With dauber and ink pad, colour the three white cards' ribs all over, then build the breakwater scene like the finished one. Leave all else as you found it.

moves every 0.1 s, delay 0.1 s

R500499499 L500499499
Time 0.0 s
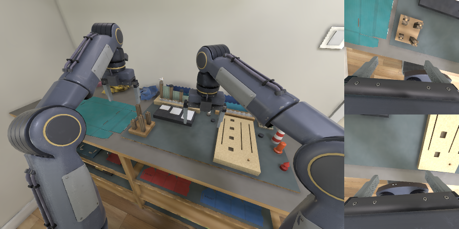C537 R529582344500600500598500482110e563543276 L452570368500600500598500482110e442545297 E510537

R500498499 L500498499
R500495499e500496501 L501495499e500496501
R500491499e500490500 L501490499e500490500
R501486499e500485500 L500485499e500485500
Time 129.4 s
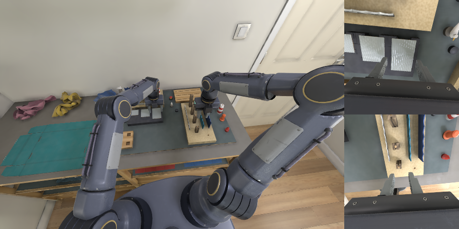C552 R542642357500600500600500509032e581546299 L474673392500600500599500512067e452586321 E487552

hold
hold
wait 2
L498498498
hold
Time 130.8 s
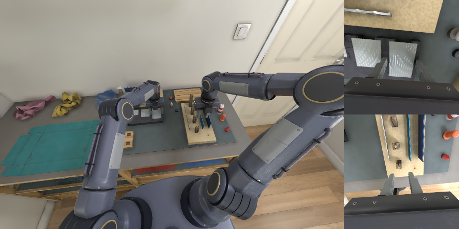C552 R542642357500600500600500509032e581546299 L474678392500600500599500512067e453589323 E487552

hold
L499500499500500500500
hold
R498499499500499500484 L500500499500500500497
R493500502499498503500
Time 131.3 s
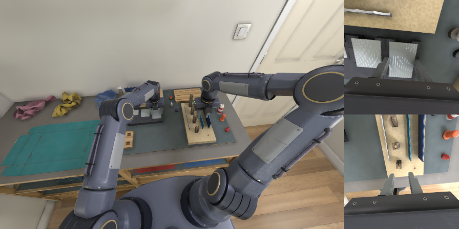C552 R542642357500600500600500509032e581546300 L474678392500600500599500512059e453590323 E487552

R487501504497496506500
R483501506496494509500
R480501507496492511500 L499499499
R479501507496492511500 L500491499
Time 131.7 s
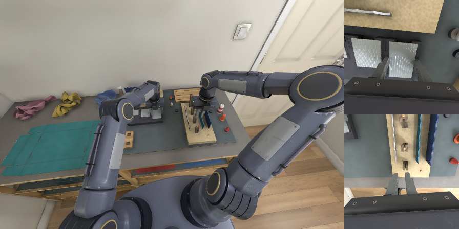C552 R536642359490599495598511516016e582549303 L474678392500600500599500512059e453590323 E487552

R479501507496492511500 L500482498501501500500
R477501508496492512500 L503477494505506498500
R476501508496492513500 L506479489509511496500
R475501508495491513500 L510481484513517494500
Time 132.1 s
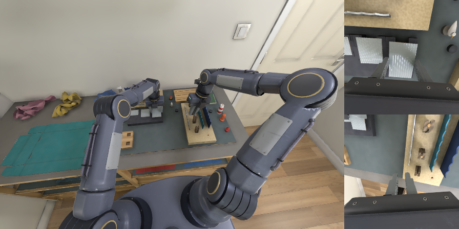C552 R527643363474596487592528526016e584555311 L475672391502600504600498506059e452584321 E487552

R476501509495491513500 L513484480515521493500
R476501509495491513500e504530525 L514487478517523493500
R476501508495491513500 L515488477518524492500
R477500507496491513500 L515489476518524492500
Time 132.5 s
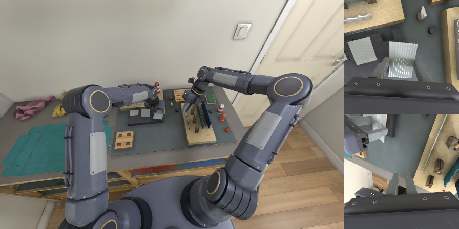C552 R518644367459588475581547535016e586566321 L481666383516596524596491475059e443567312 E487552

R477500508496492512500 L515488476518524492500
R479500507496492512500 L516488476518524492500
R481500506496493511500 L516488477518523492500
R485500505497494508500 L515489477517522492500
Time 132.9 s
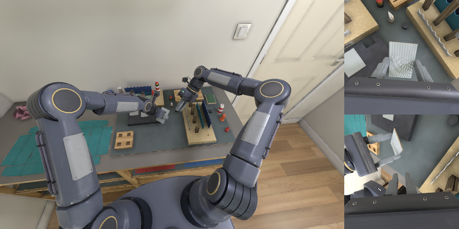C552 R508644371447576463565564541016e584580331 L489661373540582540578493437059e427560304 E487552

R488500503498496506500 L514490478515520493500
R491499502499497505500 L510492483511515495500
R493499502499497504500 L506494489507510496500
hold
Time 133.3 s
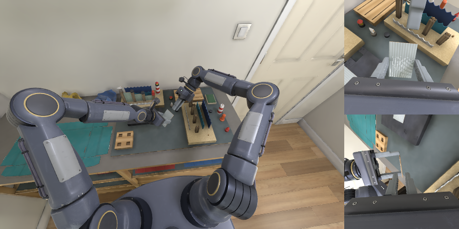C552 R504644373444572459558570542016e582584334 L493657366554572543562500422059e417563302 E487552

L501499498501502499500
R500499499
hold
L499500499
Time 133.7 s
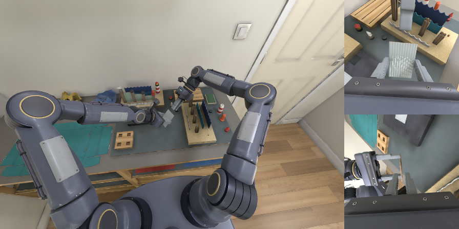C552 R504644373444571458557571543016e581585335 L494657366557571542559500420059e414565302 E487552

hold
hold
L500501498
hold
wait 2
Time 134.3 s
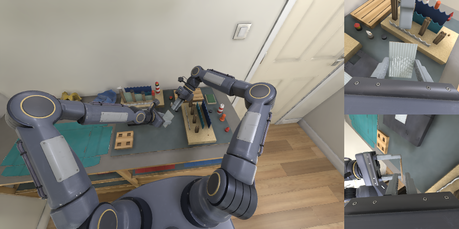C552 R504644373444571458557571542016e581585335 L494658365557571542560500420059e414565302 E487552

R495504496 L499499499
R491509492
R489513489
R488514489
R489513490
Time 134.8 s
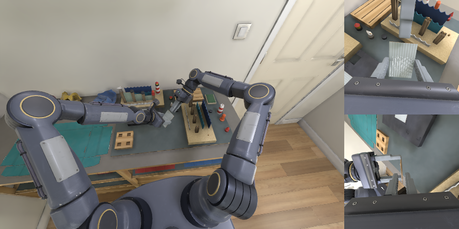C552 R501648371444571458557570543016e581586336 L493657365557571542560500420059e414565302 E487552

R491510492500500500484
R495505495
R498501498
hold
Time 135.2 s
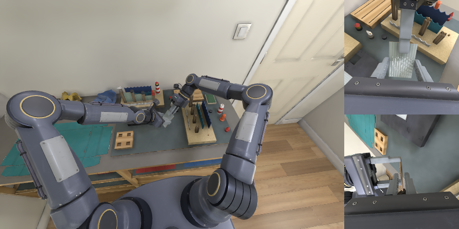C552 R497652368444571458557571542006e580588337 L493657365557571542560500420059e414565302 E487552

L500499499500500500511
hold
hold
hold
hold
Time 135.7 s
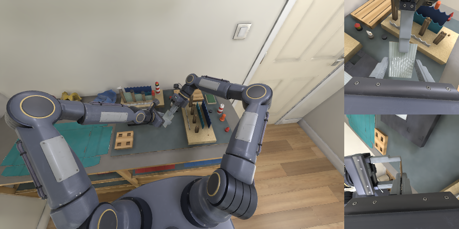C552 R497652368443571458557571542002e580588337 L493657365557571542560500420070e414565302 E487552

hold
L499498498
L494493495
R500499499501501499500 L488487492500499500497
R505495503502503496500 L482486494497496501500
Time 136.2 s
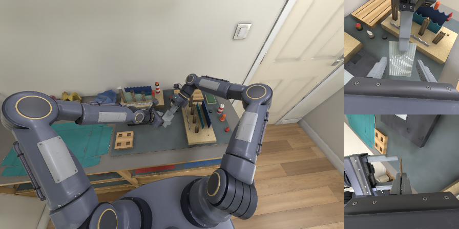C552 R497652368444571458557570542002e580587336 L491655364557571542560500420070e411564299 E487552

R512489509503505493500 L479490499494492503500
R522482518505509488500 L476502510489486505500
R530477524507512483500e496470487 L474512520485481506500
R535472528508514480500e493468486 L472517526482477507500
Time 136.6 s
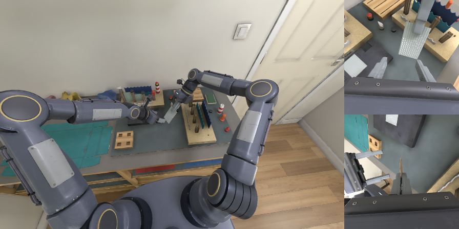C552 R504647374450580467570560540002e580581334 L483654367547578541571494430067e413559296 E487552

R536471528508514479500 L471519527482475508500e530504518
R537470528508514479500 L471518527482475509500
R537470528508514479500 L470519526481475509500
R537471528508514479500 L471518525481475509500
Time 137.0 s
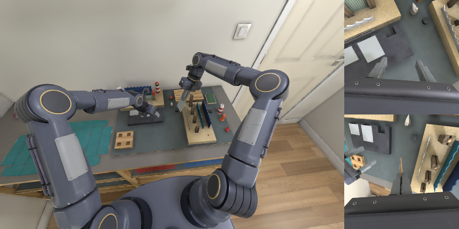C552 R519635386471595486591532528002e576568328 L471662378524592531592489462067e424561303 E487552

R536473527508514480500 L471519526481475509500
R529483520507511484500 L474516524483477508500
R522494515505509488500 L476515521485479507500
R512507507503505493500 L482510514489484505500
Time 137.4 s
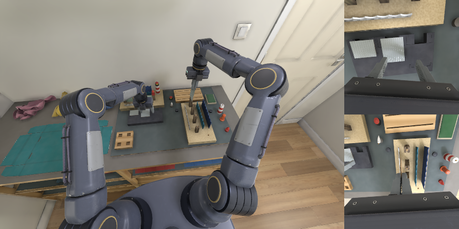C552 R534626397497600500599503511002e569561326 L458671390504600507600496502067e438577317 E487552

R504513502 L488506509493490504500
R500510499500500499500 L493502504496495502500
hold
hold
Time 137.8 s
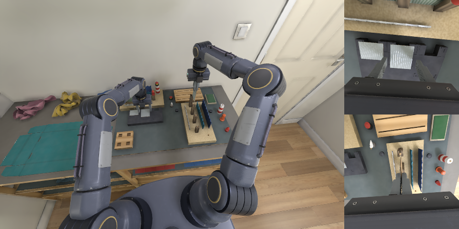C552 R535630398500600500600500509002e569562326 L455672393500600499599500512067e440584321 E487552

R499499498
hold
hold
L500499499
R499499498 L500498499
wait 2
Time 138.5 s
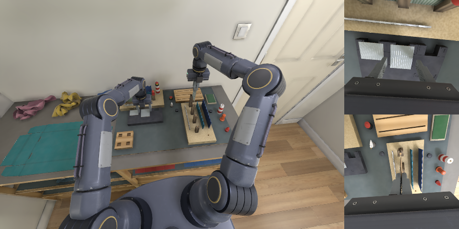C552 R535630398500600500600500510002e569562327 L455672393500600500599500512067e440585321 E487552

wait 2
R499500500
R499502501
R499504501501500500500
R499505500
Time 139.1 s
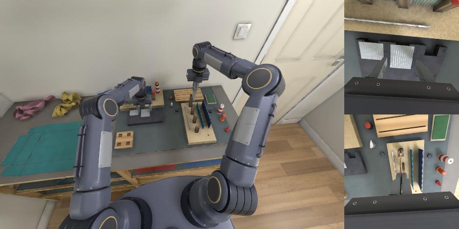C552 R535631398500600500600500510002e568562327 L455672393500600500599500512067e440585321 E487552

R500505499
R500504500
R499504500
R499505499
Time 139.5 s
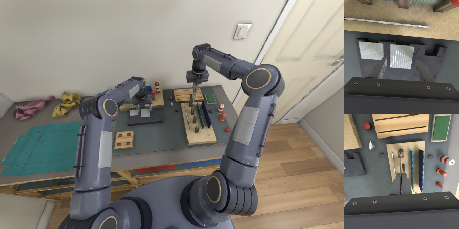C552 R535633399500600501600500510002e569563327 L455672393500600500599500512067e440585321 E487552

R499505499
R500504499
R500504499
R500504499
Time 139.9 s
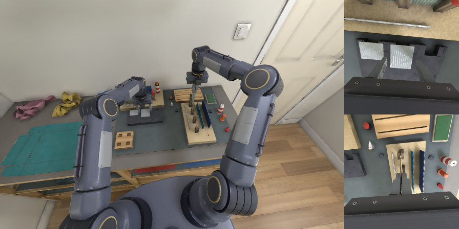C552 R535636399500600501600500510002e569564328 L455672393500600500599500512067e440585321 E487552

hold
hold
hold
R499508498 L499506499
